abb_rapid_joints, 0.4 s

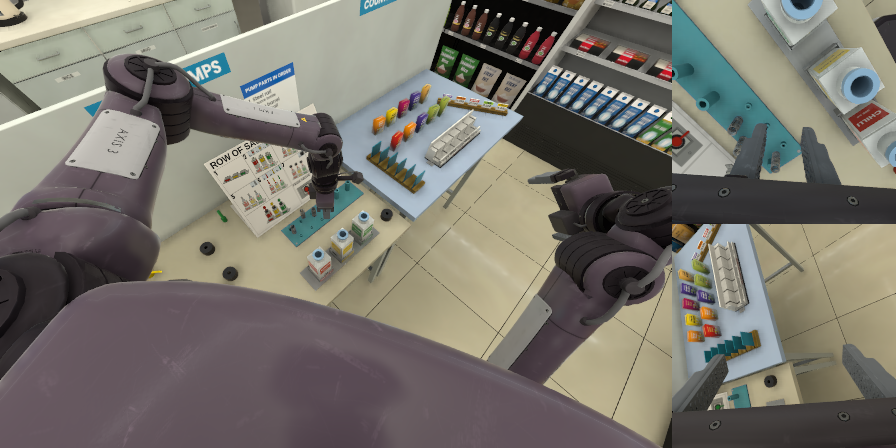R joints 6 -2 9 135 18 -101 23, 494 -289 1191, 64 0 -77, -58 -65 -49, 110. L joints 89 31 -120 85 -60 2 73, 506 177 947, 0 0 -100, -95 -30 0, 32. Torso joints 887. Base. Camera 120 21 1581, 47 16 -87, 31 -95 0
T_ROB_R: MoveAbsJ [6.1,-2.0,8.9,134.8,17.8,-101.3,23.3], vmax, fine, tool0;
T_ROB_R: g_MoveTo 110.0;
T_ROB_L: MoveAbsJ [89.2,30.6,-119.7,84.6,-59.8,1.9,72.5], vmax, fine, tool0;
T_ROB_L: g_MoveTo 32.4;
Set_torso [887.4];
Set_base [0.0,0.0,0.0];

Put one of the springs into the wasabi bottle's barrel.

T_ROB_L: MoveAbsJ [84.1,30.9,-118.5,70.1,-58.2,5.1,75.8], vmax, fine, tool0;
